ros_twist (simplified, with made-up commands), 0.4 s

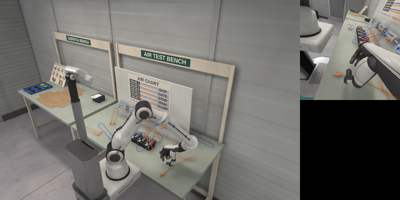R 349 -198 932, -35 10 -93, 26 97 1, 13, tips 24 42 155, 25 91 157, 9 62 105, -14 57 94, -30 55 85. Base. Camera -588 -865 2063, 67 58 -46, 64 -77 -2

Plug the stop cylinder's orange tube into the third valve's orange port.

twist: {linear: {x: -0.018, y: -0.034, z: -0.117}, angular: {x: 0.01, y: 0.01, z: 0.26}}
gripper: {position: 0.013}
thumb: {thumb_x: 0.000, thumb_y: 0.000, thumb_z: 0.000}
index: {index_x: 0.000, index_y: 0.000, index_z: 0.000}
middle: {middle_x: 0.000, middle_y: 0.000, middle_z: 0.000}
ring: {ring_x: 0.000, ring_y: 0.000, ring_z: 0.000}
little: {little_x: 0.000, little_y: 0.000, little_z: 0.000}
cmd_vel: {linear: {x: 0.000, y: 0.000}, angular: {z: 0.000}}
